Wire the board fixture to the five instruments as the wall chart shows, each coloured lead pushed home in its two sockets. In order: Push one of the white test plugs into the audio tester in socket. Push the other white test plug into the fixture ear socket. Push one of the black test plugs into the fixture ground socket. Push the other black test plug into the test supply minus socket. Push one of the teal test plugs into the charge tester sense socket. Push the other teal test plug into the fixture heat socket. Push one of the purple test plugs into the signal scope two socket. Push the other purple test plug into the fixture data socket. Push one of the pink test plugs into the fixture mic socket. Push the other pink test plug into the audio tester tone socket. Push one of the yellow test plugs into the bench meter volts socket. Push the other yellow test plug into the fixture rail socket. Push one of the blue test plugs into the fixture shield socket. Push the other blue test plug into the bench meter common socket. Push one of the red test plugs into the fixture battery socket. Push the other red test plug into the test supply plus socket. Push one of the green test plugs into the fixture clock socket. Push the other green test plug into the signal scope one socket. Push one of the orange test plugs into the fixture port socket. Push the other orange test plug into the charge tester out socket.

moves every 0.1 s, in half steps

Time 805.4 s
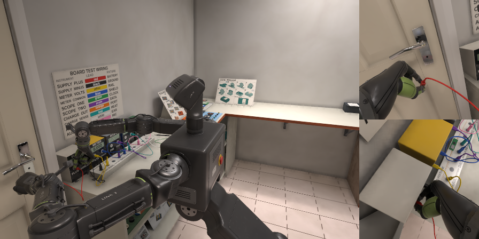C517 R364639507452581465531553579000t514539622i516559626m507545562r490543556l478542551e452591524 L354626441465581547583550476001t515465625i516445626m506455563r490457556l478458551e431589347

R494494502
hold
R494492502
R493492500
R490494497
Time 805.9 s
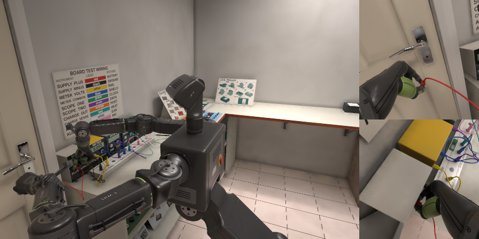C517 R364639507452581465531553579000t514539622i516559626m507545562r490543556l478542551e452591524 L354627441465581547583550476001t515465625i516445626m506455563r490457556l478458551e431589347

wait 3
R493494500
hold
hold
R500496500t503516494i504478492
R506498501t500499500i500499500
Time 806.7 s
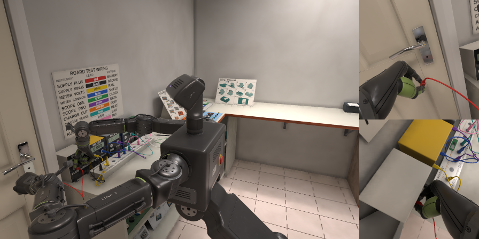C517 R364639507452581465531553579000t514539622i516559626m507545562r490543556l478542551e452591525 L354627441465581547583550476001t515465625i516445626m506455563r490457556l478458551e431589347

R507500500t500498500i500502500
R507500500t499497500i499504500
Rt500493500i499507499m500500502r500499502l500499501
R506498501t500491501m500499507r500497503l501497503
Ri500503499m500499505r500498506l501498505
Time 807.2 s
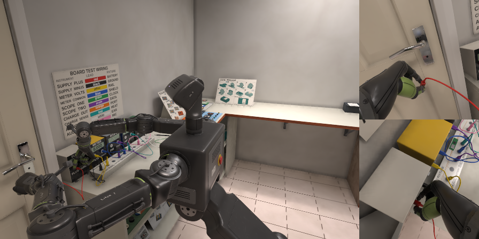C517 R365639507451580465530553579009t514531623i515566626m507544565r490541558l478540552e453592527 L354627441465581547583550476001t515465625i516445626m506455563r490457556l478458551e431589347

Rt501497501m499499507r500499504
Ri500499500m499500505r500500503
Ri500499500m499500505r500500502l500501503
R504496502r500500502 L505496504
R511486505m500500502r500500502 L513496518503498498500
